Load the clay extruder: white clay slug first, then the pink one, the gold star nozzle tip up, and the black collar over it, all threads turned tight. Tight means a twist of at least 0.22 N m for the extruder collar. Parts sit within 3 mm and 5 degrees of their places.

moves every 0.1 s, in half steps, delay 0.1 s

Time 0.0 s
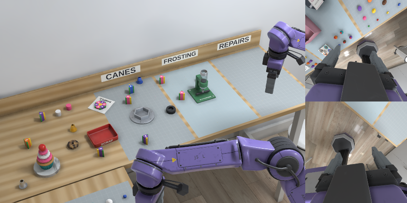C541 R606771589500600500538500593094e675758607 L493772442500600500538500593094e577717447

hold
B502500497
B509500490
B519500480
R497502503 L496502505 B529499470
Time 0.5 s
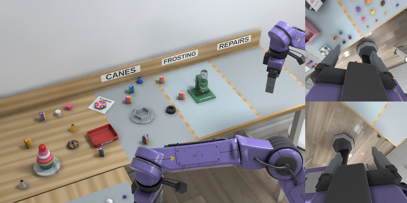C541 R606770590500600500539500592094e676758608 L492771445500600500539500592094e576717448

B538499460
B546498451
L498500504 B553497444
B559496436
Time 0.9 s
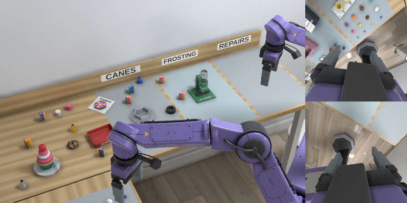C541 R605771601500600500550500587094e676759610 L474772471500600500550500587094e560717462

B565496432
B569495428
L498500504 B572495425
L500500504 B574495422
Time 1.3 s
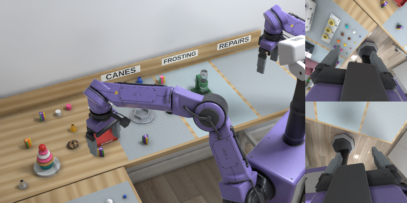C541 R607771620500600500566500575094e679759615 L452772519500600500566500575094e536717492

B574495423
B573494422
B571495425
B568495430
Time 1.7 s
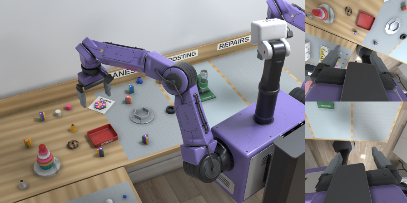C541 R614771641500600500581500558094e682759619 L440772577500600500581500558094e516718531

R503500499 B563496436
B557496440
B549497449
L502498494 B541497456
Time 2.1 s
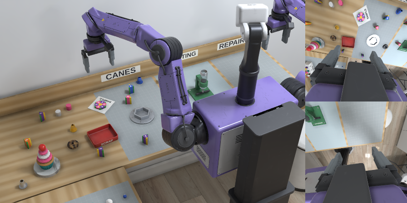C541 R622771657500600500591500542094e686759623 L440772626500600500591500542094e506718568

B533498467
B525499476
L498498495 B515499487
R497498497 L496498494
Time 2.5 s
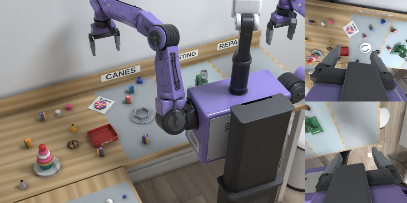C541 R628771664500600500594500534094e688759624 L444772649500600500594500534094e504717589

hold
hold
hold
hold
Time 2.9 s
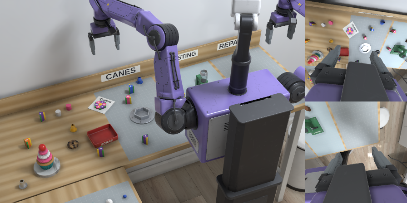C541 R627771664500600500594500534094e688758625 L443771649500600500594500534094e503717591

hold
hold
hold
hold
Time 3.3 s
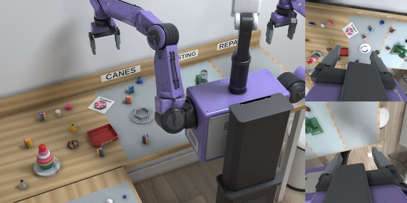C541 R628771664500600500594500534094e688759624 L444772650500600500594500534094e503717591

hold
L484514496500500500460 B500500500
L466530488500500500460
L440552478500500500462
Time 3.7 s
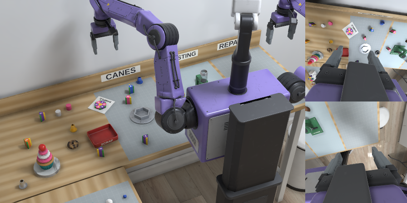C541 R628771664500600500594500533094e688758624 L443773650500600500594500534064e503717591

L423568473
L411580470
L407584469
L405584468e437534517
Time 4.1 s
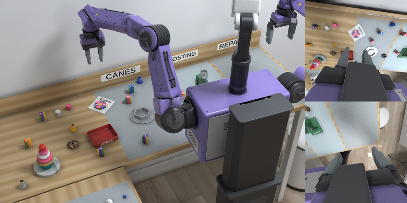C541 R628771664500600500594500533094e688759624 L429784645500600500594500533042e496720593

L403584467e434538519
L403586467e430544517
L403586467e426548511
L404586465e424556506
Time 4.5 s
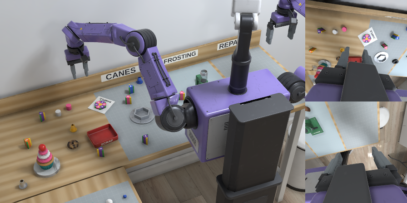C541 R628771664500600500594500533094e688758624 L413799639501600500594500533042e484726595

L405584468e423562503
L405584468
L409582469
L423580473
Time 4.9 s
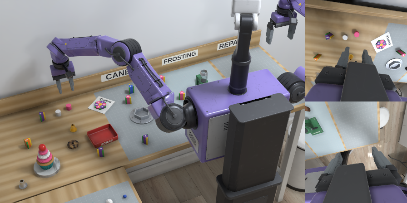C541 R628771664500600500594500533094e688759624 L396814633501600500594500533042e470737596

L441576480
L465562490
L483546495
L496526500
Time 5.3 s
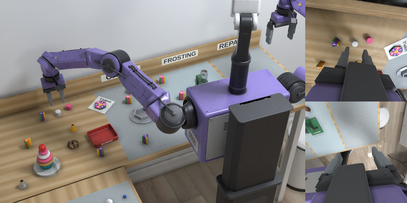C541 R628771664500600500594500533094e688759624 L386827630500600500594500534042e459749595

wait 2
L500500500
hold
L500502500
L498516499
